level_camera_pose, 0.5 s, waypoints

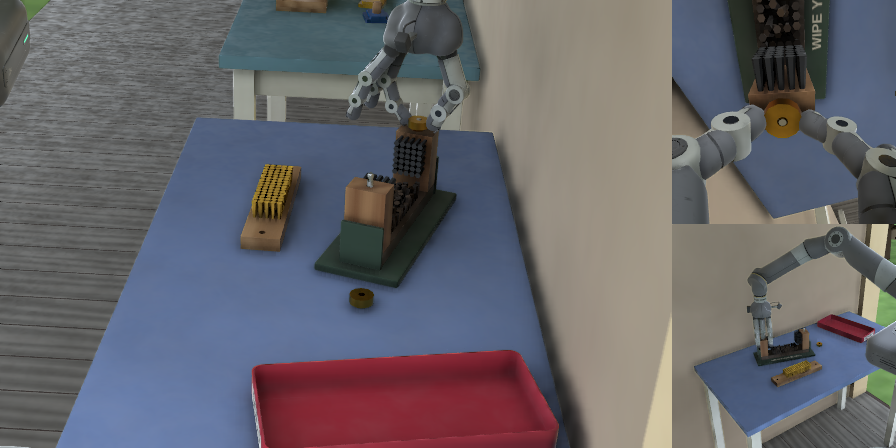R 147 579 1494, 0 100 0, -89 0 46, 25, tips 0 -26 176, 30 94 176, 0 22 177, -30 94 176. Camera 729, 2 46 89, 100 -4 0
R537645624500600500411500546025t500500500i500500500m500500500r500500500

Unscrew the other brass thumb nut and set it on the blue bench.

R537645623500600500405500531009t500516494i500501500m500479492r500501500
